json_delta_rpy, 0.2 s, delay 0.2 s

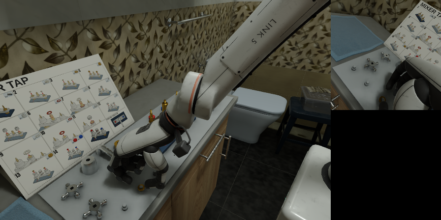R 477 330 25, -5 10 -99, 87 50 0, 18, tips 24 39 155, 24 94 156, 9 61 105, -14 57 94, -30 56 85. Base. Camera 192 515 453, 60 -61 -52, -72 -69 -2

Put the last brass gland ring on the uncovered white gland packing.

{}
